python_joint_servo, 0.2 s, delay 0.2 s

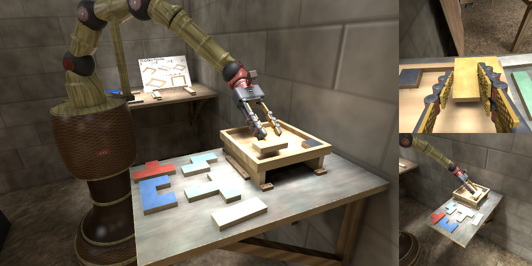R joints -45 35 40 58 -85 44 -60, 749 454 137, 83 -15 -53, -17 -99 0, 43. Torso joints 185. Camera 1201 -8 411, -82 41 -40, 47 88 -6
arm.servo_j([-0.792, 0.613, 0.693, 1.005, -1.484, 0.774, -1.038])
arm.gripper.move(0.043)
torso.move(0.185)

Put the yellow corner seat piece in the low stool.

arm.servo_j([-0.788, 0.618, 0.700, 1.003, -1.496, 0.771, -1.028])
arm.gripper.move(0.033)
